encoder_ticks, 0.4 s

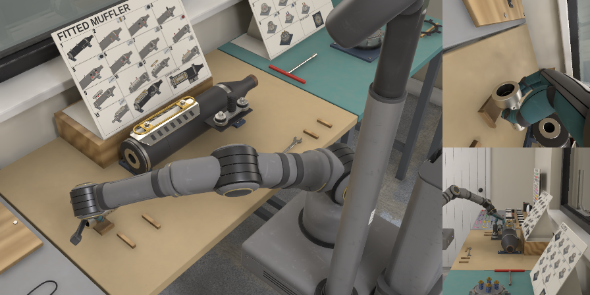R joints -69 62 -35 61 -15 55 52, 500 343 863, 0 -42 -91, 100 0 0, 23, tips 13 20 104, 20 55 105, 7 57 105. Torso joints 524. Base. Camera -306 773 1828, 51 -55 -66, -74 -68 0
1263,2758,1648,2742,1878,2676,2645,23,13,20,104,20,55,105,7,57,105,524,0,0,2048

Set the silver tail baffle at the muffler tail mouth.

1336,2677,1636,2857,1864,2564,2569,8,17,53,91,17,39,99,5,41,98,524,0,0,2048
